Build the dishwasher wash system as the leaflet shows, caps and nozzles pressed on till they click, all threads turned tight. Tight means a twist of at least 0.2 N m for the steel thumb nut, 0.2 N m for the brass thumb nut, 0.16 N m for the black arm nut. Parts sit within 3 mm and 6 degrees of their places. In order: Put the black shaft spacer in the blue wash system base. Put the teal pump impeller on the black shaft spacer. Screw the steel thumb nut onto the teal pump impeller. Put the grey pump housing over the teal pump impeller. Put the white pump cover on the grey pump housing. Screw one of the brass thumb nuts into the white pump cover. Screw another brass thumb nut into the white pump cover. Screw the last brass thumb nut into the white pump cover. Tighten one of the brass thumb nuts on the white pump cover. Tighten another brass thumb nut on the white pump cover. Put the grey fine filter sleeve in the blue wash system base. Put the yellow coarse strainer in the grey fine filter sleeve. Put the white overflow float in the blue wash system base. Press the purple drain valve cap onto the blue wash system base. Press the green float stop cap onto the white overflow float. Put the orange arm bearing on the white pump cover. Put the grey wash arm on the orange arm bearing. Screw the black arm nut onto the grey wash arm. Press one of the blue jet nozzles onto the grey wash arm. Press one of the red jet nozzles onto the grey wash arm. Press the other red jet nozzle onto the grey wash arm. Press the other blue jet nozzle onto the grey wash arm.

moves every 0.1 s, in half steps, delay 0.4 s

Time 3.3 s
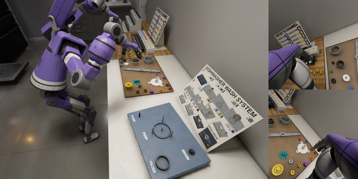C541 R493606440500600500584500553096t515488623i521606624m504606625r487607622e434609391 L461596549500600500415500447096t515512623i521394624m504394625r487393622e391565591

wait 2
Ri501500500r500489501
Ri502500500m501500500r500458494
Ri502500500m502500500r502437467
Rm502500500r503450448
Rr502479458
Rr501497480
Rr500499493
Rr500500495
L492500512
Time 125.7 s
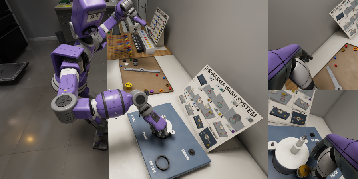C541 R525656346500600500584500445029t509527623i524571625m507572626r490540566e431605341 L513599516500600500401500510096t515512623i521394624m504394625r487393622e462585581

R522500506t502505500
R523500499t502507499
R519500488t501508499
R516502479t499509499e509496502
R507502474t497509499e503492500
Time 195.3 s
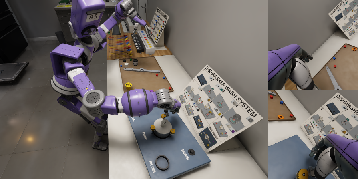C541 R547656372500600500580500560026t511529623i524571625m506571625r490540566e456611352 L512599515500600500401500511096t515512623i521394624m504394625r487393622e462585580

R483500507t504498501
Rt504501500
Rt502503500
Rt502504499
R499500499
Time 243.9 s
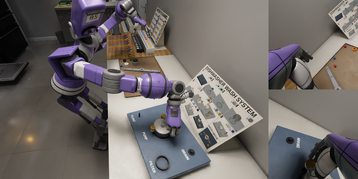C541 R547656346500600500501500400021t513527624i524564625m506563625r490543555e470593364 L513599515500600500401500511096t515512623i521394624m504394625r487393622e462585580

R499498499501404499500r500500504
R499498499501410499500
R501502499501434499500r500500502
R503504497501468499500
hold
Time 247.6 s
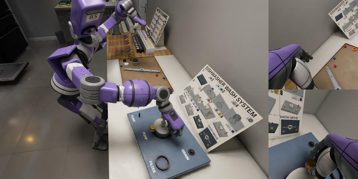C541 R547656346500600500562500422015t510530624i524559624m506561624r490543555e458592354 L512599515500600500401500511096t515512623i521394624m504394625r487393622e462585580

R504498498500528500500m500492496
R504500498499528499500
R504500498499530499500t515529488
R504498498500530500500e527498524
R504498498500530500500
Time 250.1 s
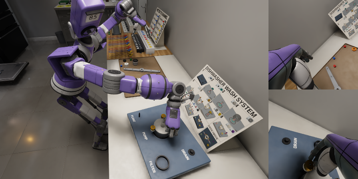C541 R545655345500600499480499402007t505544618i524566625m506566625r490541563e476595371 L512599514500600500401500511096t515512623i521394624m504394625r487393622e462585580

R497498500503420500500t500506500
R499500501503418500500t497509500
R501498501501436499500
R500502497500470500500
R500504500500492500500
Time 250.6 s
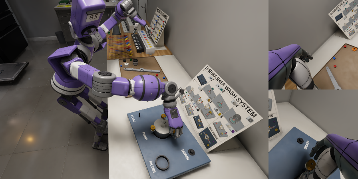C541 R547656346500600499531499405042t518515625i524572625m506571625r490540566e467591362 L512599515500600500401500511096t515512623i521394624m504394625r487393622e462585580

hold
hold
hold
Rt500505500i500496501m500495500
hold
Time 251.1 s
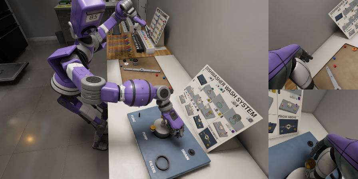C541 R547656346500600499564500423034t515522625i524572625m506571625r490540566e458592354 L512599515500600500401500511096t515512623i521394624m504394625r487393622e462585580

Rt500505500i500495500m500495500
Rt500505500i500493500m500495500
Rt500505500i500493500m500495500
Rt500505500i500494500m500494500
Rt500505499i499496499m500497499
Rt501517495i498492497m499493497r500500498
Rt502527490i497487495m499488494r500500497
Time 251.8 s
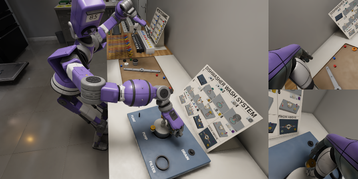C541 R547656346500600500563500423023t515527625i524566626m506565626r490540566e458592354 L512599515500600500401500511096t515512623i521394624m504394625r487393622e462585580

Rt503530487i497485494m499487493
R500500497500508500500t503531487i497483494m500485493r500500497
R501500496500520500500t503530488r500500497
R503500494500528500500
R503500494500530500500i498484494r500500497e524494518
R503500494499530499500
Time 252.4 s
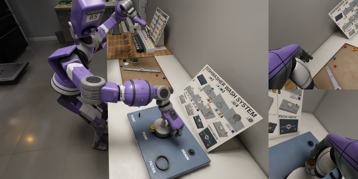C541 R547656347500600500563500422016t515531624i524562626m506562625r490540563e458592354 L512599515500600500401500511096t515512623i521394624m504394625r487393622e462585580

R501500493499530499500
R500500494500532500500t507532487i497488495r500501498
R500500494499532501500
R498500493497530500500
R498498493499532499500t512531488i497489496r500501499
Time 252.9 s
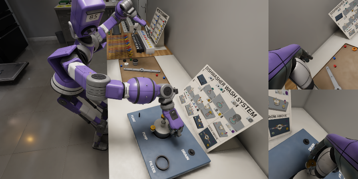C541 R547656346500600500544500410016t512529625i524559625m507561625r490541559e463591357 L512599515500600500401500511096t515512623i521394624m504394625r487393622e462585580

R498500493500532500500
R497500495499532501500t514532487r500501499
R497500495499532501500
R497500495500532500500t516532487
R497500495500534500500e523502531
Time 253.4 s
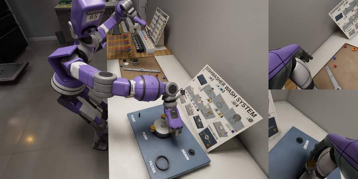C541 R547656346500600500514500401015t509530624i524558625m508561625r490542556e470593364 L512599515500600500401500511096t515512623i521394624m504394625r487393622e462585580

R498498496499534499500t518532487i497488495
R501498496499524499500
R501500496500512500500t519532487i497486495m498489495
hold
hold
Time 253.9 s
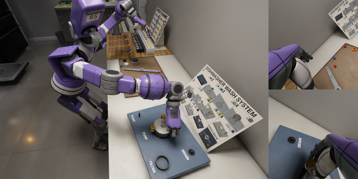C541 R546656346500600500489500401014t508530624i524559625m507559624r490543556e475594369 L512599515500600500401500511096t515512623i521394624m504394625r487393622e462585580

Rt520532486i497485494m500492496
R504500498499500499500t511517495i498492497m500496498
R504498501499496499500t499500500i499500500m501500500
R504500501500494500500t500499500i500501500m500501500
R504500501500494500500t500498500i500501500m500501500
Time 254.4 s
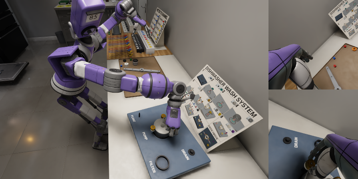C541 R546656346500600500479500402013t509531624i524560625m505557624r490543556e477595372 L512599515500600500401500511096t515512623i521394624m504394625r487393622e462585580

R503488505500496500500t501498500i500502500m500502500
R502466507500496500500t501497500i500502500m500502500
R497452521500490500500t504493500i500509499m500509500r500499504
R491450543500480500500t505490500i499513499m500515500r500498506
R489454560500472500500t505486501i499516500m500518501r500498508
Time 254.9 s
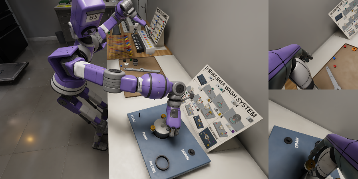C541 R546656346500600499483499402018t507528624i524562626m506560624r490543556e476594371 L512599514500600500401500511096t515512623i521394624m504394625r487393622e462585580

R487462569501468501500t503485500i500516500m500518500
R487472574501464501500t502489500i500512500m500512500r500500504e478468486
R486486576501464501500r500500502
R486496579501464501500i500502500
R487504577501464501500
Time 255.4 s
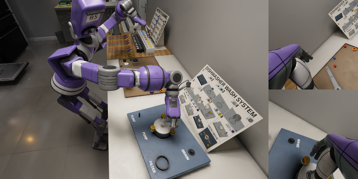C541 R545644357500600499500499400048t513515625i524578625m506578625r490540563e471586366 L512599515500600500401500511096t515512623i521394624m504394625r487393622e462585580

R488506580500462500500
R487506577500462500500e499492501
R486506579501462501500e502488507
R486506579501464501500
R487508577501464501500
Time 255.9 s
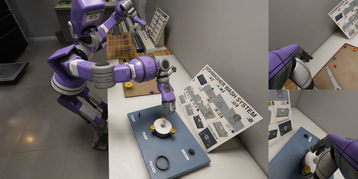C541 R541641377500600499533499406066t514506624i524587625m506587625r490540566e468582364 L512599515500600500401500511096t515512623i521394624m504394625r487393622e462585580

R493506577501464501500
R497508578501464501500e514494518
R503508578500462500500
R503506578500462500500
R500506578503464500500
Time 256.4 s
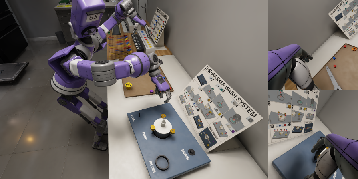C541 R538643397500600499561499421066t515506624i524587625m506587625r490540566e468581366 L512599515500600500401500511096t515512623i521394624m504394625r487393622e462585580

R499506579503464500500
R496506580500464500500e519496527
R493506583500464500500e520496531
R492506581500464500500e519498530
R489508581501462501500e519502530
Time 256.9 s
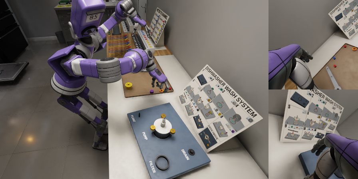C541 R538645420500600500586500449066t515506624i524587625m506587625r490540566e474581373 L512599515500600500401500511096t515512623i521394624m504394625r487393622e462585580

R485506580503462500500e516500527
R482506580501464499500
R479506581500464500500
R476508578500464500500
R473506575501464501500
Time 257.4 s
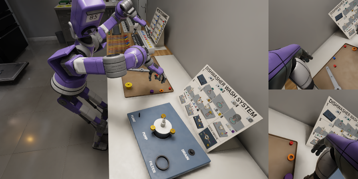C541 R536647442500600499598500482066t515506624i524587625m506587625r490540566e479580381 L512599515500600500401500511096t515512623i521394624m504394625r487393622e462585580

R470506575501462501500e513502530
R470506573500462500500e512498532
R473506572501464499500
R476506575503464500500
R480508576501462501500
